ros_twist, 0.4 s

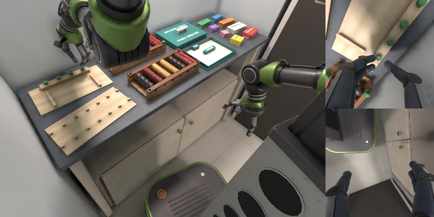R 176 -211 725, 21 2 -98, 97 10 21, 126, tips 0 -75 146, 12 74 147, -12 74 147. L 614 323 868, 0 0 -100, 70 71 0, 18, tips 0 18 146, 12 -17 146, -12 -17 147. Base. Camera -121 314 1350, 57 -31 -76, -43 -90 5

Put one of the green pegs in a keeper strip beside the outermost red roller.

right_twist: {linear: {x: 0.000, y: 0.000, z: 0.000}, angular: {x: 0.00, y: 0.00, z: 0.00}}
right_gripper: {position: 0.126}
right_thumb: {thumb_x: 0.000, thumb_y: 0.000, thumb_z: 0.000}
right_index: {index_x: 0.000, index_y: 0.000, index_z: 0.000}
right_middle: {middle_x: 0.000, middle_y: 0.000, middle_z: 0.000}
left_twist: {linear: {x: -0.002, y: 0.002, z: -0.050}, angular: {x: 0.00, y: 0.00, z: 0.02}}
left_gripper: {position: 0.019}
left_thumb: {thumb_x: 0.000, thumb_y: 0.000, thumb_z: 0.000}
left_index: {index_x: 0.000, index_y: 0.000, index_z: 0.000}
left_middle: {middle_x: 0.000, middle_y: 0.000, middle_z: 0.000}
cmd_vel: {linear: {x: 0.000, y: 0.000}, angular: {z: 0.000}}
